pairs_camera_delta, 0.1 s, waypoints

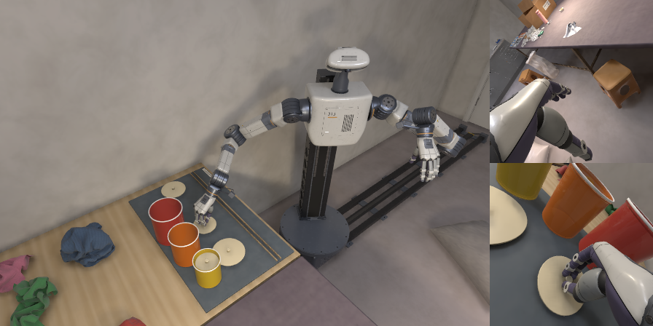R -190 279 1615, -6 83 56, -67 38 -63, 6, tips 15 36 124, 24 55 125, 7 59 126, -10 40 62, -21 39 56. L 716 27 1411, 2 78 62, -4 -62 78, 96, tips 15 12 123, 21 -106 124, 4 -106 125, -13 -107 122, -28 -104 102. Base. Camera 1253, -2 -78 -62

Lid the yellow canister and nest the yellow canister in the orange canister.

R: position x=+4 y=-8 z=-9 rotation rx=+0.1 ry=+0.0 rz=-0.9 grip=-6 thumb thumb_x=+3 thumb_y=+22 thumb_z=-9 index index_x=-2 index_y=-9 index_z=-3 middle middle_x=-1 middle_y=-11 middle_z=-5 ring ring_x=+0 ring_y=+0 ring_z=-3 little little_x=+0 little_y=+0 little_z=-2 | base forward=+0 left=+0 turn_left=+0.0
